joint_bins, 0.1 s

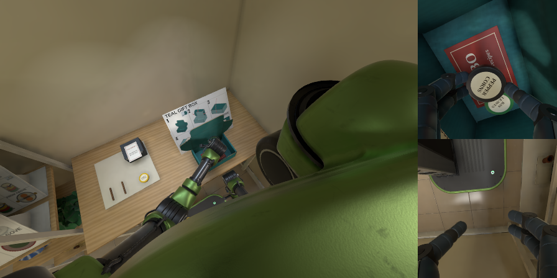R joints 5 -30 83 -3 -93 -4, 110 -231 703, 0 0 -100, 100 0 0, 60, tips 0 -39 145, 12 38 146, -12 38 146. L joints -62 18 68 -26 -54 -137, 378 -247 879, 0 1 -100, 88 -47 0, 49, tips 0 32 145, 12 -34 146, -12 -33 146. Torso joints 763. Base. Camera 86 -35 1750, 40 -24 -89, -52 -86 0

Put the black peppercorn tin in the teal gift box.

128 128 128 128 128 128 121 128 128 128 128 128 128 128 128 128 128 129 124 127 131 130 68 128 128 128 128 128 128 128 128 128 128 128 128 128
